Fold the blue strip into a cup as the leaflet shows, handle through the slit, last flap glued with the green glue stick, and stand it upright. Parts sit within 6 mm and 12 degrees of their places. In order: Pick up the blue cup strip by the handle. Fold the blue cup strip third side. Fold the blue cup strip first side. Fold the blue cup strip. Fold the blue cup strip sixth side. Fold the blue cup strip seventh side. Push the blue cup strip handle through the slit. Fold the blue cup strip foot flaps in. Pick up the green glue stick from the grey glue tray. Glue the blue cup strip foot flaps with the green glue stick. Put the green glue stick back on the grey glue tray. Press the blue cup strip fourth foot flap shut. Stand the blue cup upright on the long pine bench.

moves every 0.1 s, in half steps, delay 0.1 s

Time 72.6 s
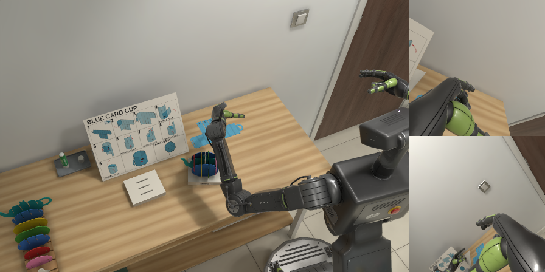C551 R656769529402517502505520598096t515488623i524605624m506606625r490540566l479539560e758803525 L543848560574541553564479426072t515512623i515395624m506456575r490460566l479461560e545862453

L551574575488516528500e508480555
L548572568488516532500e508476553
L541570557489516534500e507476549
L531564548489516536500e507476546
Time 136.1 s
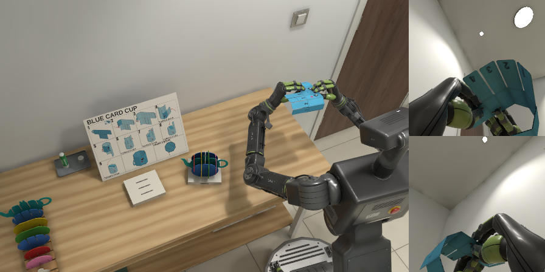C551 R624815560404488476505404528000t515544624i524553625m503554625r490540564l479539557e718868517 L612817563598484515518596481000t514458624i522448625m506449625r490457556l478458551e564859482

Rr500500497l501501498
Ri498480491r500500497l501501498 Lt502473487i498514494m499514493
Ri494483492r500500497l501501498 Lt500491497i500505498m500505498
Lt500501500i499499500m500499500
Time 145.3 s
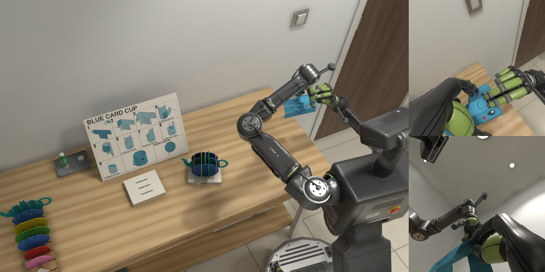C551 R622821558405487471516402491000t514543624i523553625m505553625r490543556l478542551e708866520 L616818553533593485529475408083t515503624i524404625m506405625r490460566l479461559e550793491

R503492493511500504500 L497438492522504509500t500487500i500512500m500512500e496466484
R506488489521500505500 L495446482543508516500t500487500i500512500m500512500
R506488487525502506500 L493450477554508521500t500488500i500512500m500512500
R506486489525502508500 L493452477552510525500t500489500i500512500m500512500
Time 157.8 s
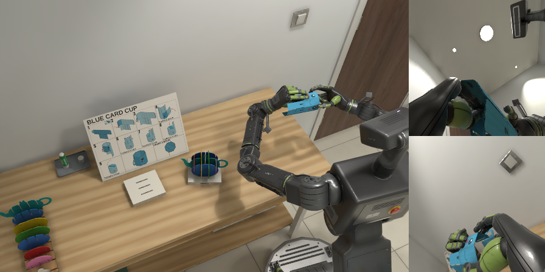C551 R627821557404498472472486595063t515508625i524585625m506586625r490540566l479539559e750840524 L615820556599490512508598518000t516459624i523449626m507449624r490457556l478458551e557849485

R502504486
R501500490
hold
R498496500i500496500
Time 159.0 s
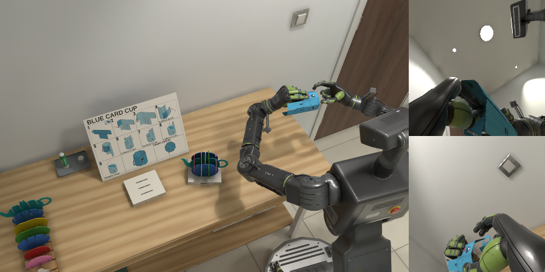C551 R632818562404498471472486595062t515508625i524585625m506585625r490540566l479539559e754834524 L615820556599490512508598518000t516459624i523449626m507449624r490457556l478458551e557849485

L500498498t505464479i495519491m498516490
hold
hold
hold
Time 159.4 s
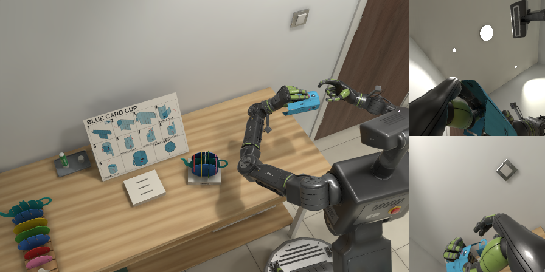C551 R636817563404498471472486595063t515508625i524585625m507585625r490540566l479539559e757831522 L615820556599490512508598518000t515459624i524449626m506449624r490457556l478458551e557849485

R499498496 Lm499515491
hold
hold
R497500496496500499500t500506500i500493500m500493500 L500496498502498500500
R498506500485500494500t500511500i500488500m500488500e498492502 L500490498510500501500
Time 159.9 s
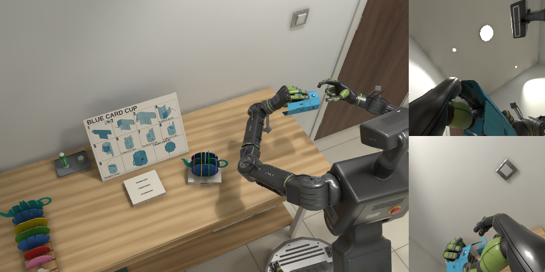C551 R636818563404498471472486595062t515508625i524585625m507585625r490540566l479539559e757831522 L615820556599490512507598518000t515458624i524449626m506449625r490457556l478458551e557849485

R499510504474502490500t500511500i500488500m500488500 L499486496517502504500
R499516506463504485500t500510500i500488500m500488500 L502482498521500505500
R497518505459502484500t500510500i500495500m500495500 L502482498521500505500
R496516503464502487500t500503500i500495500m500495500e497484508 L502482498521502505500
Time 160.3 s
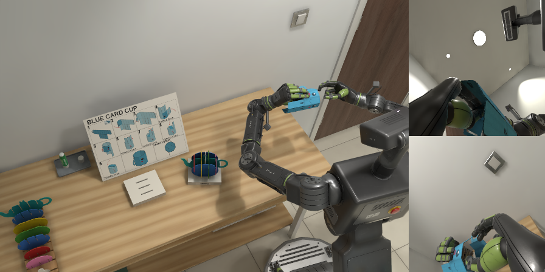C551 R636820565403500474474507596034t515521625i524570625m507570625r490540566l479539559e757831522 L616817556599491511505595530000t515458624i524449626m506449625r490457556l478458551e558847488

R497512507468504488500t500505500 L502484498519502505500
R499512506468504487500t500504498i500496499m500496499r500500499 L500488498512500502500
R497512507468504487500t501513497i499493499m499494498r500500497l500501498 L499496496
R497512507468504487500t500501500i499500500m500501500r499500500l501500500
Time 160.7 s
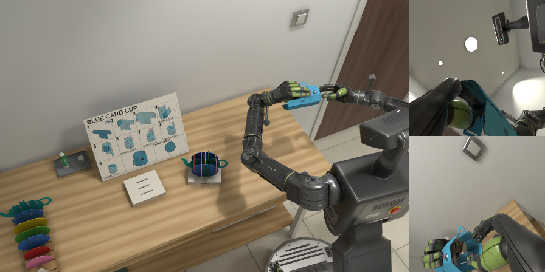C551 R635824567403502476478533592023t515528624i524566625m507566625r490540566l479539559e756827524 L616815556599492509503591541000t515458624i524449626m506449625r490457556l478458551e560843492

R497512507468504488500i500502501m500502501r500500501l500500501 L499498496
R497512507468506488500
R497512507468504487500
R497512508470504486500t500499500
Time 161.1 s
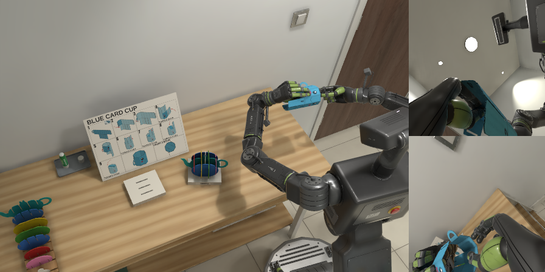C551 R635827569402505479485556581024t515528624i524566626m506566625r490540566l478539560e754825527 L616815556599492509503591541000t515458624i524449626m506449625r490457556l478458551e560843492

R499512508470504488500t500499500
R497512507468504488500
R497510507470504488500
R498506502483502492500
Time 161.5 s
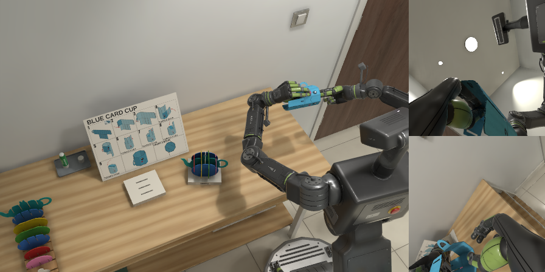C551 R634830572402509480493575566025t515527624i524566626m506566625r490540566l478539560e750823530 L616815556599492509503591541000t515458624i524449626m506449625r490457556l478458551e560843492

hold
hold
R498496498t500501500i500498500m500498500
R484496498504502499500t500504499i500497499m500498499
R469496496506502501500t501509498i499495499m500496499r500500498l501500498
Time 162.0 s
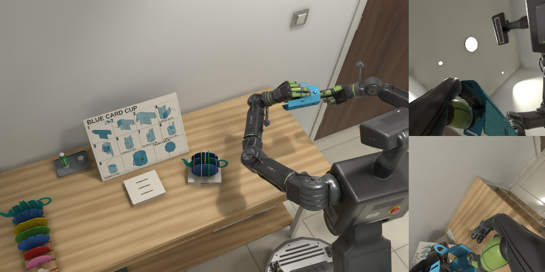C551 R634831572403510480495578562024t515527624i524566626m506566625r490540566l478539560e748823531 L616815556599492509503591541000t515458624i524449626m506449625r490457556l478458551e560844492

R463496493506500501500t500501500i500499500m500499500r499500500l501500500
R466500491i500501501m500501501r500500501
R468500490r500500501l500500501e476496514
R471500492i500501500m500501500
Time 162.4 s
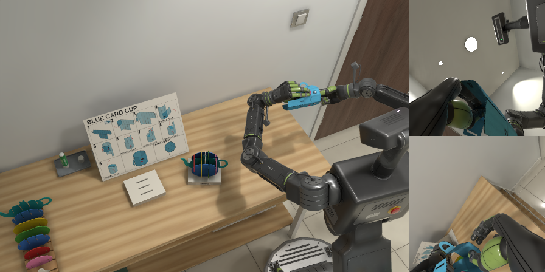C551 R627831571402510481495576565018t515531624i523563625m506564625r490540566l479539559e743823534 L616815556599492509503591541000t515458624i524449626m506449625r490457556l478458551e560844492

R481500495
hold
R499498496
Rt500505500i500495500m500495500
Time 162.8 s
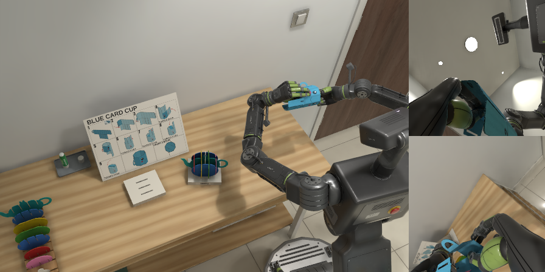C551 R623831571402510481495576565020t515529624i523564625m506565625r490540566l479539560e740823535 L616815556599492509503591541000t515458624i524449626m506449625r490457556l478458551e560844492

hold
Ri500495500m500495500
Rt500504500i500494500m500495500 Lt505464480i495518492m498516491
Rt500504500i500495500m500495500
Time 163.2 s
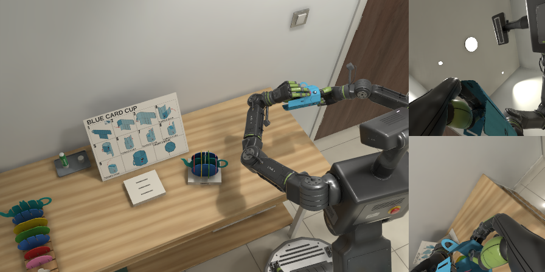C551 R623831570402510481495576565011t515534624i523560626m506560625r490540566l479539560e740823535 L616815556599492509503591541000t515458624i524449626m506449625r490457556l478458551e560844492

Ri500494500m500495500
Rt500504500i500494500m500495500 Li495517492m498517489
Rt500504500m500495500
Rt500504500
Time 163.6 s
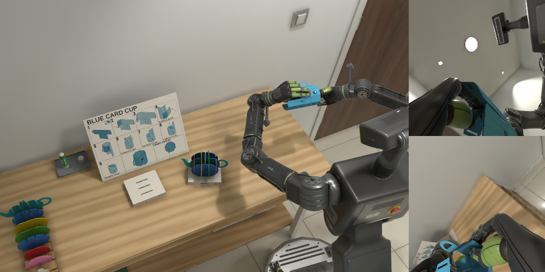C551 R623831570402510481495576565001t515538624i524553626m506554625r490540566l479539560e740823535 L616815556599492509503591541000t515458624i524449626m507448625r490457556l478458551e560844492

Rt501507498i499494498m499497498 Li496521490m499515491
Rt502522491i497488495m499491494r500500497l500500498
Rt504534482i495482491m498485490l501500497
Rt505536479i494481490m498483489r500500497 Li495518491
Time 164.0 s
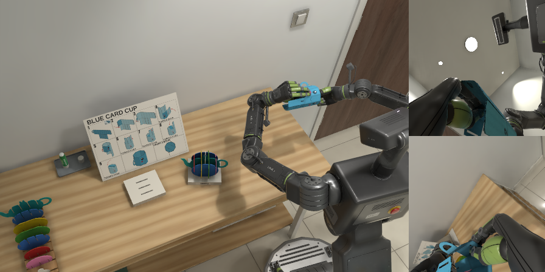C551 R623831570402510481495576565000t515540624i524550626m506552625r490540565l479539559e740823535 L616815556599492509503591541000t515458624i523448626m506449624r490457556l478458551e560844492

Rt506536479i494480490m497482489r500500497l501501497
Rm497482489r500500497 Li495517493
Rt506535480r500500497l500500498 Li494515494m499516491
Rr500500497l500500498 Li494517492
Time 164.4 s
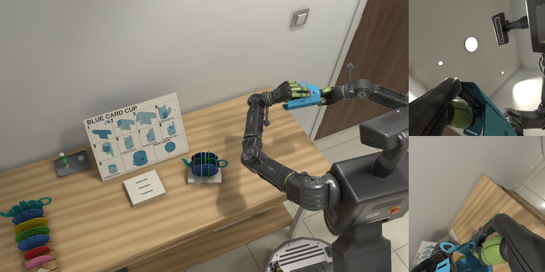C551 R623831570402510481495576565000t515541624i524550626m507552625r490540561l479540555e740823535 L616815556599492509503591541000t515458624i524448626m506448625r490457556l478458551e560844492

Lt506465480i496523488
Rr500501497l500501498 Li497525487m499514492
R503504490 Li494515494m499515491
R505510481 Li495513494m499516490
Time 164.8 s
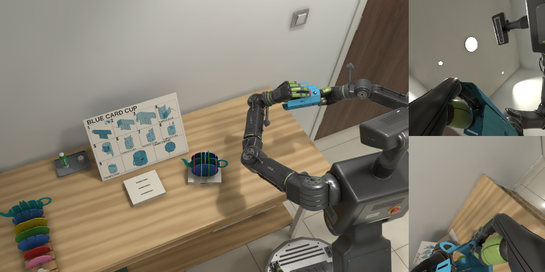C551 R623831570402510481495576565000t515541624i524550626m506552625r490540558l479540553e740823535 L616815556599492509503591541000t516459624i525450626m506448625r490457556l478458551e560844492

R508512475r500501499l500501499 Li496519491m498517489
R508510473502500500500 Li497525487m499515491
R506508475508500503500 Lt503465480i495520491m500514492
R503502481517500506500r499501499l500501499
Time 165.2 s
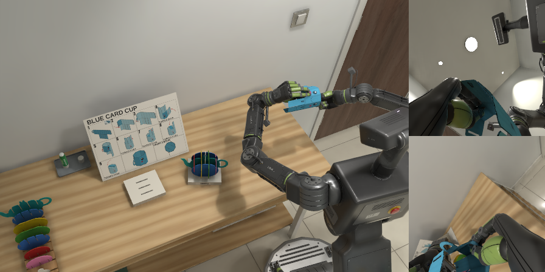C551 R624834566402511481496576565000t515541624i524550626m506552625r490541557l478541552e743824534 L616815556599492509503591541000t516458624i524448626m505449624r490457556l478458551e560844492

R503496490523500507500 Li495518492
R501494496525500506500 Li495520491m500513492
R499494496519498505500
Li495518491m500515491
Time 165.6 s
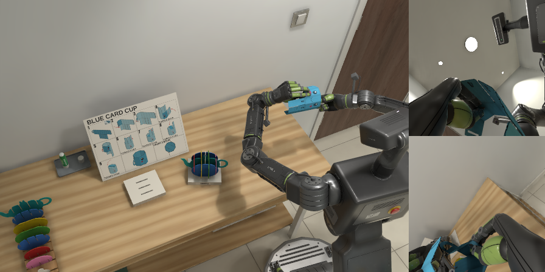C551 R625834564402509483493564576000t515541624i524550626m506552625r490542556l478542551e746827532 L616815556599492509503591541000t516458624i524448626m505449625r490457556l478458551e560844492

Li495517492m497518489
hold
Li495520491m500516491
Li496523489m499516491
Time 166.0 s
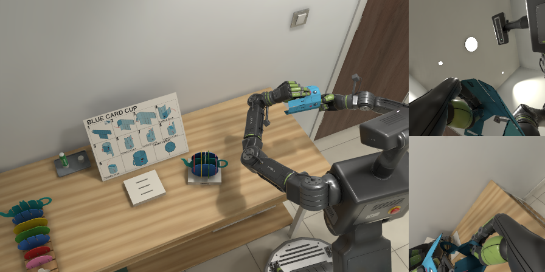C551 R625834564402509482491562578000t515541624i524550626m506552625r490542556l478542551e746827531 L616815556599492509503591541000t515458624i521448626m506449625r490457556l478458551e560844492

hold
R498494502506500501500 Li495517492m500514492
R497490507511500504500
R497490507508500503500 Lm500516491
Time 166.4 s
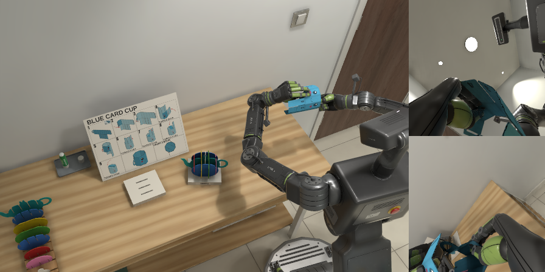C551 R625833564402509482491560579000t515541624i524550626m506552625r490542556l478542551e746827531 L616815556599492509503591541000t515458624i524449626m505448625r490457556l478458551e560844492

R499490504504500501500 Li495520491m498517490
R499490504
R499490504 Lm500515491
R498492500 Li494516493m499517490
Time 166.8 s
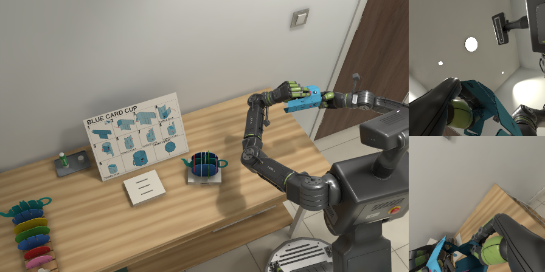C551 R624832566402508483490557582000t515541624i524550626m506552625r490542556l478542551e746827531 L616815556599492509503591541000t516458624i525449626m506448625r490457556l478458551e560844492

hold
Li494512495m500515491
Li493510496
hold
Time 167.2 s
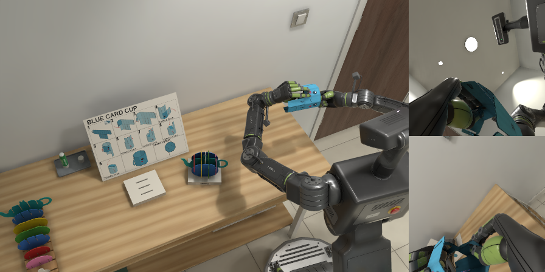C551 R624831566402508483490557582000t515541624i524550626m506552625r490542556l478542551e745827532 L616815556599492509503591541000t515458624i528450626m505448625r490457556l478458551e560844492

Li493514494m499517490
R501498494 Li494517493
R501496494 Li494518492
R501494496 Lt505466481i495520491m498518489
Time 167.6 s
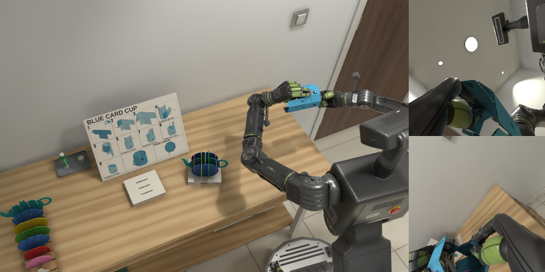C551 R624831566402508483490557582000t515541624i524550626m506552625r490542556l478542551e745827532 L616815556599492509503591541000t515458624i524448626m506448625r490457556l478458551e560844492

R500492498 Li495520490
R498492500 Li495518491
R498490502
R498488502 Li494516493
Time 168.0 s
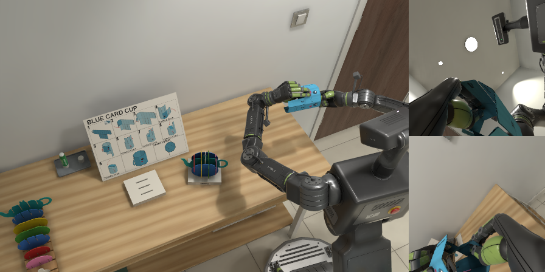C551 R624830566402508483490557582000t515541624i524550626m506552625r490542556l478542551e745827532 L616815556599492509503591541000t515458624i525449626m506448625r490457556l478458551e560844492

hold
R500496498
hold
hold
R498496502508500501500e502498500
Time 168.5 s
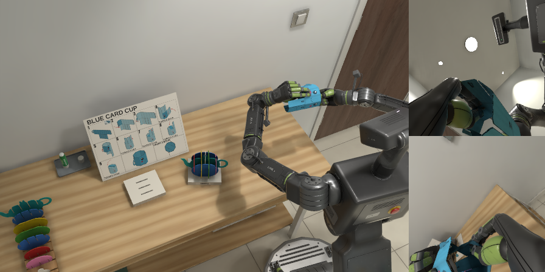C551 R624828567402508483490557582000t515541624i524550626m506552625r490542556l478542551e745826532 L616815556599492509503591541000t515458624i525448626m506448625r490457556l478458551e560844492

R497496508515500504500e498500500
R496494511515500506500
R497494508515500504500
R497490507513500504500
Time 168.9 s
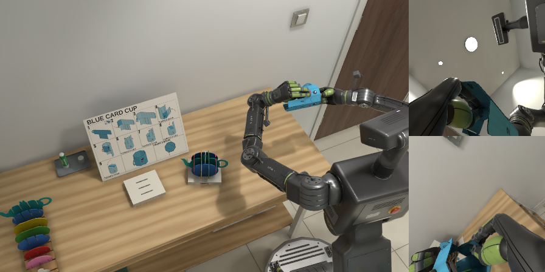C551 R624828569402507483489550586000t515541624i524550626m506552625r490542556l478542551e745826532 L616815556599492509503591541000t515458624i525448626m506448625r490457556l478458551e560843492

R497488507510500503500
R497486507508500503500
R499484504508500503500
R499486504508500503500
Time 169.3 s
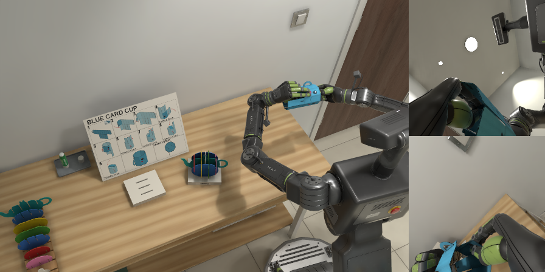C551 R623826571402506484488543590000t515541624i524550626m506552625r490542556l478542551e744827532 L616815556599492509503591541000t515458624i525448626m506448625r490457556l478458551e560843492

R499486504508500503500
hold
hold
hold
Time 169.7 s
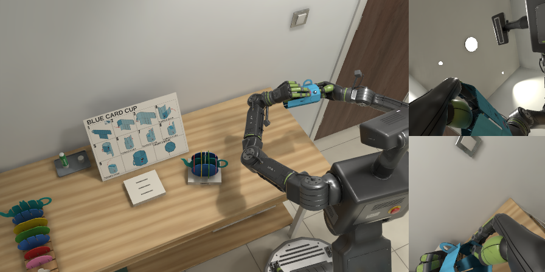C551 R623824572401505484487538592000t515541624i523550626m506552625r490542556l478542551e744827532 L616815556599492509503591541000t515458624i525449626m506448625r490457556l478458551e560843492

Rt503519492i497490496m499490495 Lt506466481i494517492m498519488
Rt500499500i500499500m500499500
Rt500498500i500502500m500502500
Rt500497500i500505501m500504500 Li494518492m499518489
Rt500491500i500515501m500511500r500499502l500499501
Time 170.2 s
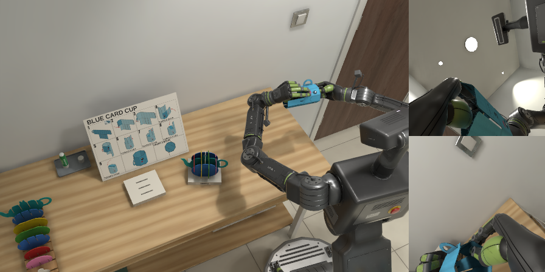C551 R623824572401505484487538592000t514538624i524551626m507553625r490542556l478542551e744827532 L616815556599492509503591541000t515458624i525449626m506448625r490457556l478458551e560843492

Rt501488500i501514498m500511500r501497503l501498505
Rt501492500i500509498r500499506l500499503 Lm500516490
Rt500498500i500505499r500499504l501498505
Rt500501500i500502501r500500503l500500503
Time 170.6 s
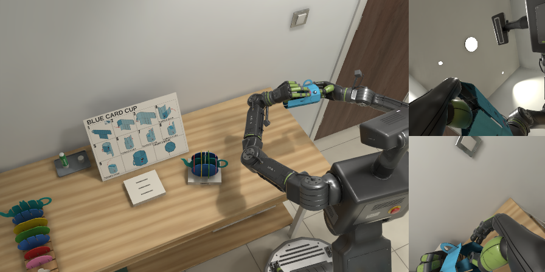C551 R623824572401505484487538592021t515528624i524563625m507564625r490540559l478541554e744827532 L616815556599492509503591541000t515458624i525448626m505448625r490457556l478458551e560843492

Rr500500502
R506496499r500500502l500500502
R520496501r500500502
R535496503r500500502
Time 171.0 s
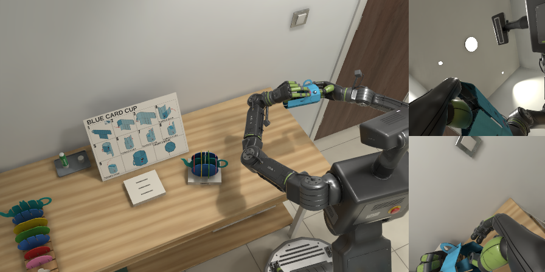C551 R623824572401505484487538592021t515529624i523565626m507565625r490540563l478540558e744827532 L616815556599492509503591541000t515458624i525448626m505448625r490457556l478458551e560843492

R543496504r500500502l501500501
R536494499513500504500t500499500i500501500m500501500 L502498498492500497500
R521492489536500511500l501499501 L500502498477500493500
R508494483551500515500 L498504498466500491500
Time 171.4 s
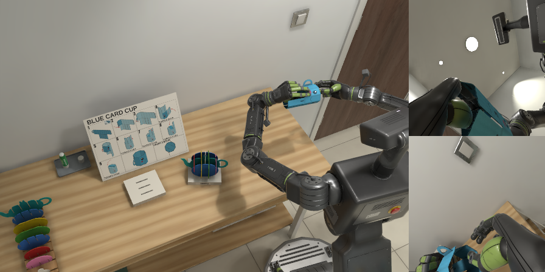C551 R631823573401505484487534593022t515529624i523565626m507565625r490540565l479540559e751826528 L616815556599492509504592538000t515458624i525448626m505448625r490457556l478458551e560844491

R503492479557500516500 L496504499462500489500i494519491
R501490480557500518500 L496504499462500487500
R503492479555500518500 L498504498462500487500
R503492481555500518500 L500504498464500489500
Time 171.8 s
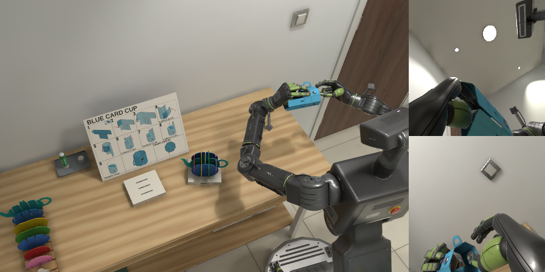C551 R633821569401500485485493599023t515528624i524566626m507566625r490540566l479539560e751841522 L616816556598488512511599512000t515458624i524449626m505448625r490457556l478458551e556849485

R506492483557500518500 L500504498464500489500
R504492483557500518500 L498504500462500489500
R503492481555500518500 L498504500462498489500
R503490481555500518500 L500504498464498489500
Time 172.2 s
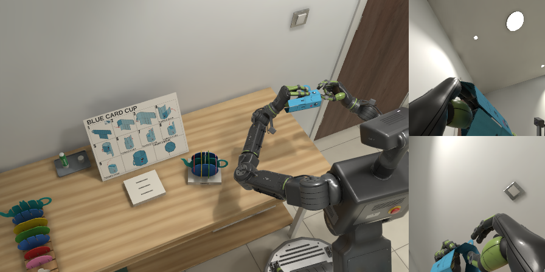C551 R634820566402494483488452587023t515528624i524566626m507566625r490540566l479539560e745857515 L616817557597484516519597484000t515458624i524448626m505448625r490457556l478458551e553854478

R504490483555500516500e454542489 L500504498464500489500
R504492483557500516500e453534495 L498504498462500489500i494520490
R505492481555500518500e454522503 L500502498462500489500
R505490481555498518500e455512509 L500502498464500489500
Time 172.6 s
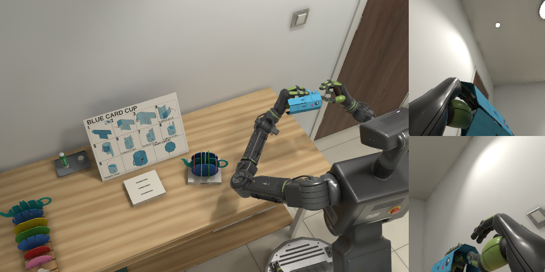C551 R635818562402490480496419559023t515528624i524566626m507566625r490540566l479539560e736866512 L615818557596481521526587458000t515458624i524449626m505448625r490457556l478458551e549856470

R506490483555498516500 L500504498464500489500
R504490483557500516500 L500502498464498489500i494519491
R506488483557500516500 L500502500462498489500
R505490481555498516500 L500502498462500489500
